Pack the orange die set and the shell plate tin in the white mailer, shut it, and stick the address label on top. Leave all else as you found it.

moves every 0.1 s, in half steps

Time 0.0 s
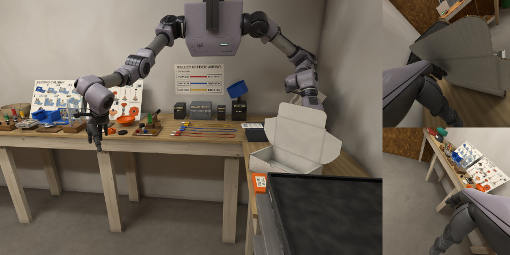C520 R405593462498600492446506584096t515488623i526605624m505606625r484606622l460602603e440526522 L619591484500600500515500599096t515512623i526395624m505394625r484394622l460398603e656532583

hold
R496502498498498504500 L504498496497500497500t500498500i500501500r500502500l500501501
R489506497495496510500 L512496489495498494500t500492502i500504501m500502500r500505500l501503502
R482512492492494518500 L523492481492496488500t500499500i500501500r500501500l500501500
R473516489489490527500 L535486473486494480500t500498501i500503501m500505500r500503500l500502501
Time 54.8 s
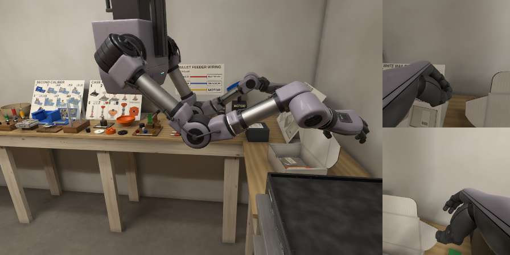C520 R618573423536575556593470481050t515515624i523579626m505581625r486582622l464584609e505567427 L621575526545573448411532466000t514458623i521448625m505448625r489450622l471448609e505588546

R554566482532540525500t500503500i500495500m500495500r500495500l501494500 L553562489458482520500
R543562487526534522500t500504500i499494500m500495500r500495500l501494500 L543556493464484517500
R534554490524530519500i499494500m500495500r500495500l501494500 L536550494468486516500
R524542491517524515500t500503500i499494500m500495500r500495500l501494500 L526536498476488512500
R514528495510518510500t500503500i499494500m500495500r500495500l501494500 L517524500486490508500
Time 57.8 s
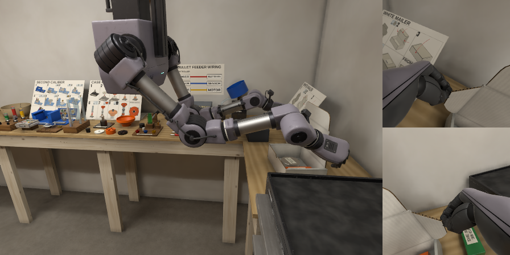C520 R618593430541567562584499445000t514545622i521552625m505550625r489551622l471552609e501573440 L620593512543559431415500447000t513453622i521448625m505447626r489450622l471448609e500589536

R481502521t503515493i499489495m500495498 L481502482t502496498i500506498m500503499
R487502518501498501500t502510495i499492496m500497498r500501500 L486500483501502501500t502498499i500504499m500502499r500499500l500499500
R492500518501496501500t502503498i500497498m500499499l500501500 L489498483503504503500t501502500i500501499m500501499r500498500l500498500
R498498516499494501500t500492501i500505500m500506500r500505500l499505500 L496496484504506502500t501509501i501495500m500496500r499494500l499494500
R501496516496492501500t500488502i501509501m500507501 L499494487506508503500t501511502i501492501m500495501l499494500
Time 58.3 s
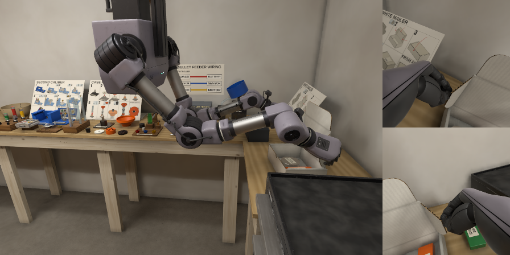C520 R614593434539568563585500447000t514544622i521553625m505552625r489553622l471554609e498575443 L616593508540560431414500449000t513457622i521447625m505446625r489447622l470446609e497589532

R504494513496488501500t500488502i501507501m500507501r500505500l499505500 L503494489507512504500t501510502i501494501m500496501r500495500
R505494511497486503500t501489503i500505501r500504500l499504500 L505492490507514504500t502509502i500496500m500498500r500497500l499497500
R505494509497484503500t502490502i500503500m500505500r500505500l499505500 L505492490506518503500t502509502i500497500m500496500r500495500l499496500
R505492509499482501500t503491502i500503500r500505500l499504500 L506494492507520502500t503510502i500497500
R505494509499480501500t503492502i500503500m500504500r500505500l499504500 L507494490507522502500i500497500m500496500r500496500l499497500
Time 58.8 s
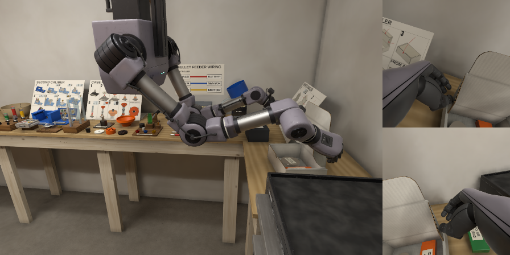C520 R615592438529570565592500460016t514531624i522562626m505561626r488561622l469562609e502572440 L617592505528566431407500463014t514468624i522439626m505440626r488440622l469439609e503587534

R508494509496478501500t503493501 L506492489506524503500t503507501
R507494510496476501500t503493501i500503500m500503500r500503500l499503500 L507492487506524503500t502506501i500498499m500497499r500497500l499497500
R505494511497476500500t503494500r500502500 L507494487507526502500t503505501
R505494511497476500500t503496500i500501499r500502500l500502500 L506494486507528502500t502505501i500498500m500497500r500497500l499497500
R507494513497474500500i500501499 L505494487506526500500i500498500
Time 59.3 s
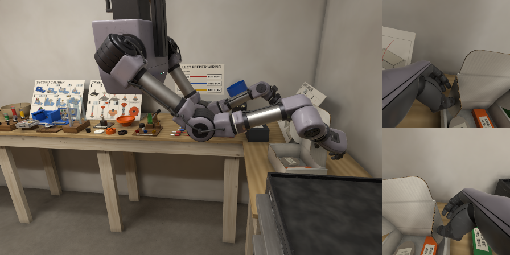C520 R616590441513573567598499481026t516524625i522565626m505565626r488565622l468566609e508565435 L618590502510571430401500486023t516474625i522436625m505436625r488436622l468435609e512583538

R505494514497474500500t502497500i500502500m500503500r500503500l499503500 L505494487506526497500t502506500i500496500m500497500r500497500l499497500
R502492514497476497500t501494500i501506500m500506500r499506500l499506500 L502492484506526497500t502508499i501494500m500494500r499494500l499494500
R502492520499478499500t501491499i501511500m500509499r499509500l498509500 L501492480503524497500t501511499i501488500m500491500r499491500l498491500
R504494524501482499500t501490499i501516501m500508500r499508500l498508500 L501494477501518499500t500512499i502483501m500491500r499491500l498492500
R502496526501488499500t500492499i502519502m500505500 L499496476500512500500i502481502
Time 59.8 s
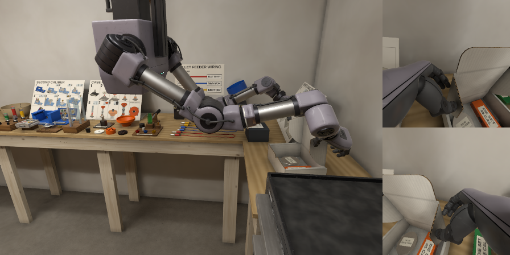C520 R617589441501575566600498501039t517516624i522566623m505574625r487574622l466575609e514556431 L619589501497575434400503507040t516485624i522434623m505426625r487426622l466425609e518580541

Ri502520502 Li502480502
Rt500498500i502520502 Li502481502
R501500530t499500500i502520502 Lt500500499i502482502
Rt499502501i501510503 Lt500493500i500496502m500501500
Rt500509500i500501502m500498499 L496500476t500485499i500505501m500503499
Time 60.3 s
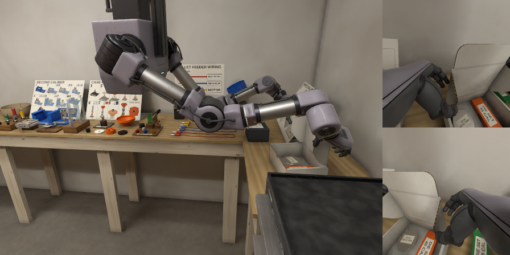C520 R617588440501575566600498501048t515513624i523575624m505576626r487576622l466577609e514556430 L619588502497576435400502507051t516489623i523423624m505424625r487423622l466424609e519579541

Rt501515499i500495501m500497499 Lt500489500i500505501m500502500r501506500l501505500
Rt501519497i500495500m500495499r500497500l501496500 Lt501492500r500500499l500499500
Rt502516498i500497500m500497500r501494500l501494500 Lt501490500i500502501m500501500r500505500l501505500
Rt502514498i500498500m500499500 Lt502489499
Rt502510499i500500501m500501500 Li500502500
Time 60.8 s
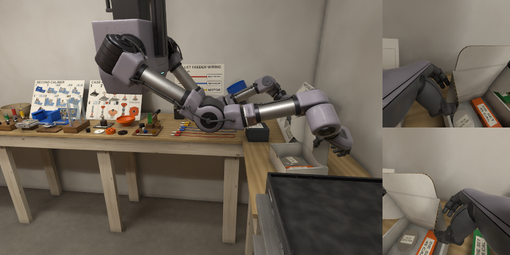C520 R617588440501575566600498501042t513514624i523571624m505571625r487571622l467571609e514556430 L619588502497576435400502507043t514485625i523428624m505426625r487428622l467428609e519579541

Rt502507500i500502501m500502501 Lt502492499i500500501
R503502527t502506500 L498502477t502494499m500499500
R505504523t502505500i500503501m500502500 L501504480t502495500i500499501
R507506519t502505500 L505506485t502496500i500498501
R508506514t502504500i500504501m500501500 L506508489t502497500m500499500
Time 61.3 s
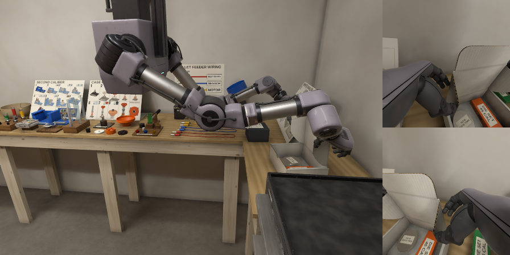C520 R618589440500575566600498502044t514513625i523570624m505574625r487570622l467571609e515554430 L619589502497575434400502508044t514485624i523428625m505426625r487429622l467429609e519579542

R508506509 L507506493i500497501
R510504505i500504501 L509504497497504500500t501498500
R513500502501498501500 L513502499499504501500
R514498500t500502500 L514498500500502503500
R511496503500500503500 L511496497
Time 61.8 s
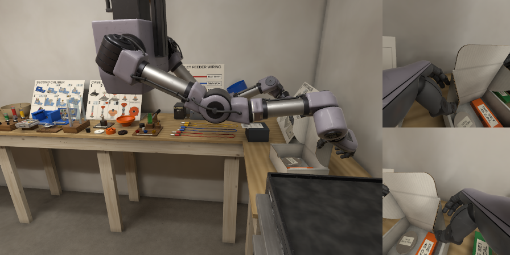C520 R620590440498574567600499504044t515515625i523573625m505574625r487570622l467571609e519547428 L622590502494575434401501510044t515484625i523426625m505425625r487429622l467429609e522577543

R507494507 L507494493499500501500
R505490514i500502500 L503490486
R504486521 L501486480m500499500
R501490527 L496490476t501499500
R496494531 L491494473
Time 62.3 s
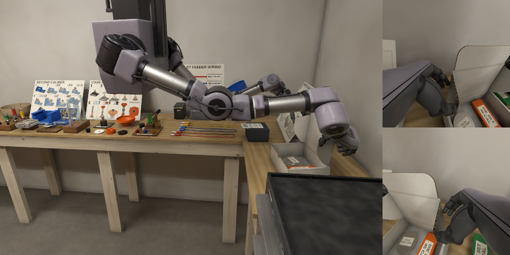C520 R621587440499575566600500502045t513513625i523571624m505574625r487570622l467571609e520546429 L623587502494575434400500509045t514486625i523429625m505424625r487429622l467429609e524576541

R488500531503496497500 L484500474
R481504532 L478504474497504497500t501496500
R479508531504494499500t502506500i500504502 L477508475t501495500m500501500
R484506532504494499500 L479506475496504498500i500496501
R491504531 L488504476
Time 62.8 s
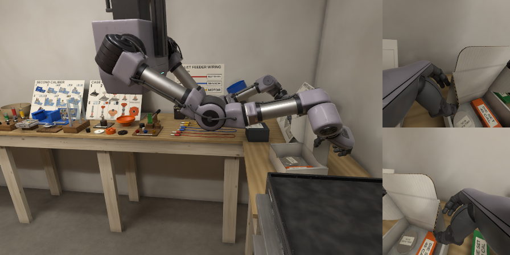C520 R617588440501576565600498501045t513512625i523570624m505574625r487570622l467571609e515555430 L619588502497576435400502508045t513487625i523430624m505425625r487429622l467429609e519579541

R496502531504494499500t502505500
Ri500505501 Lt502495499
R499502531
hold
R499504525504496502500 L498502480496504501500t502493500i500496501
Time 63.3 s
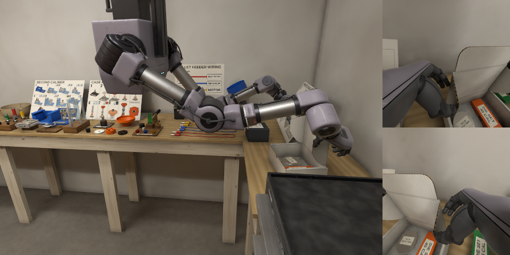C520 R617588440501575566600497501045t513512625i523570624m505574625r487570622l467571609e514556430 L619588502497576435400503508046t513488624i523430624m505425625r487429622l467429609e519579541

R501504521504500502500 L499504484497500503500t502490500i500497501m500501500
R502506514503502503500t502504500 L500506492497498503500
R504506504503504503500 L501506499497494503500t502492499
R504504499503510503500i500503501 L504504504497490503500t502495499
R504502493501516501500 L505502509499484501500t502497499i500500501m500499500
